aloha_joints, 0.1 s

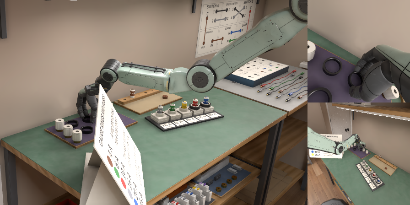R joints -13 39 50 -21 -58 37, 814 124 29, 0 0 -100, 95 -31 0, 41, tips 20 25 149, 31 84 150, 8 85 150, -13 49 72. Torso joints 724. Base. Camera -130 1282 723, 45 -81 -38, -86 -51 8
[-0.229, 0.687, 0.874, -0.370, -1.019, 0.653, 0.36, 0.020, 0.025, 0.149, 0.031, 0.084, 0.150, 0.008, 0.085, 0.150, -0.013, 0.049, 0.072, 0.724, 0.000, 0.000, 0.000]

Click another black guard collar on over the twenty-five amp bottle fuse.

[-0.230, 0.677, 0.917, -0.367, -1.048, 0.642, 0.23, 0.021, 0.046, 0.144, 0.030, 0.074, 0.148, 0.007, 0.074, 0.147, -0.013, 0.050, 0.069, 0.724, 0.000, 0.000, 0.000]
